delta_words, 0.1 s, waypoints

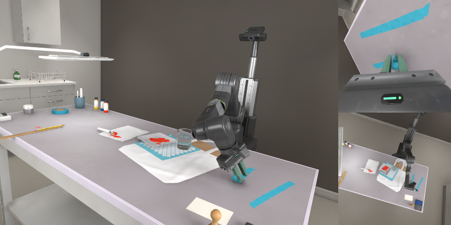R 301 407 774, 52 84 14, -72 52 -46, 17. Camera 450, 2 23 97, 100 -7 0

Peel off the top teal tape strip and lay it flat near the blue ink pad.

R right 7 down 11 away 2 tipaway 0
